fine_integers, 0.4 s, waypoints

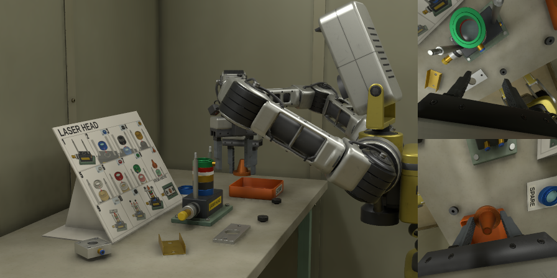R 443 -196 91, -1 0 -100, 100 -2 -1, 55. L 399 40 154, 0 1 -100, -75 -66 0, 70. Base. Camera -50 1498 441, 33 -93 -14, -94 -33 0
44282,-19589,9113,-22369,-21950,10,5536,39879,4008,15447,-28575,12926,61,6966,0,0,0

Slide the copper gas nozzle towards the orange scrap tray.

47922,-32686,7617,-22403,-21973,40,4536,46888,1262,17980,-29739,10152,27,6965,0,1,5
